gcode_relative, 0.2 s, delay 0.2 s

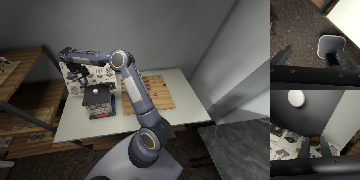R 613 -108 1066, 0 0 -100, 3 100 0, 23. L 423 332 1174, 0 0 -100, 0 -100 0, 110. Base. Head -42 52. Camera 29 -50 1601, 45 -41 -79, -67 -74 0

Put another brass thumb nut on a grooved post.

T1 G91 G1 X0.0 Y-1.0 Z0.0 A0.0 B0.0 C0.0 S14.4
